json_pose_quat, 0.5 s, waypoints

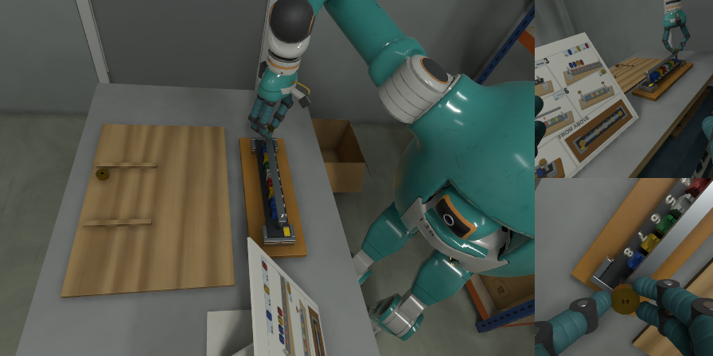R 272 -419 951, 0 1 -100, 100 5 0, 18, tips 0 -19 146, 12 16 147, -12 17 147. L 419 159 1069, 15 -97 -20, -96 -9 -28, 126, tips 0 75 145, 12 -74 147, -12 -74 147. Base. Camera 709 -100 1439, -52 -35 -78, -69 70 15
{"right": {"position": [0.272, -0.419, 0.951], "rotation": [0.002, -0.689, -0.725, -0.004], "gripper": 0.018, "thumb": [0.000, -0.019, 0.146], "index": [0.012, 0.016, 0.147], "middle": [-0.012, 0.017, 0.147]}, "left": {"position": [0.419, 0.159, 1.069], "rotation": [0.340, 0.509, -0.584, 0.533], "gripper": 0.126, "thumb": [0.000, 0.075, 0.145], "index": [0.012, -0.074, 0.147], "middle": [-0.012, -0.074, 0.147]}, "base": [0.000, 0.000, 0.000]}

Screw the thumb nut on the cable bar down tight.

{"right": {"position": [0.272, -0.419, 0.950], "rotation": [0.001, -0.765, -0.645, -0.003], "gripper": 0.001, "thumb": [0.000, -0.009, 0.143], "index": [0.012, 0.008, 0.145], "middle": [-0.012, 0.011, 0.144]}}
